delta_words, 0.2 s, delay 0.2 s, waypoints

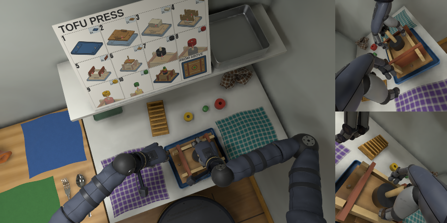R 138 1054 143, 1 100 1, -34 0 94, 68, tips 15 5 124, 24 88 126, 6 88 125, -10 40 66, -22 39 59. L -30 1017 112, 0 100 0, -90 0 -44, 26, tips 15 -27 124, 24 -67 126, 7 -67 125, -10 -40 66, -22 -39 59. Base. Camera 1180, 1 96 30, 100 -1 0

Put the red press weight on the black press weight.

R right 1 up 42 near 1 tipleft 1 open 1t500499500i500500500m500500500r500499500l500500500 L right 0 close 1t500500500i500500500m500500500r500499499l500500500 B499500500
